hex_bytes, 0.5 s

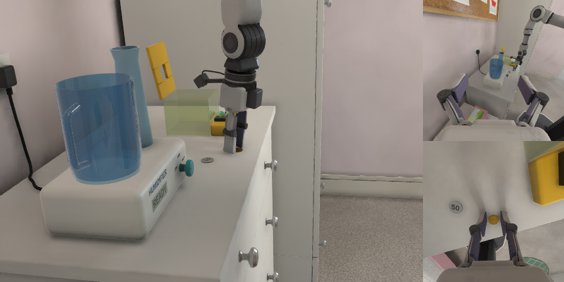R 29 326 898, -12 99 7, 50 0 86, 28. L -152 -32 243, -15 8 99, 99 -4 16, 96. Camera 1143, -2 33 94, 100 6 0

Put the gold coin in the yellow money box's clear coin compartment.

80B7F9808800800800C9F800800800800800800000
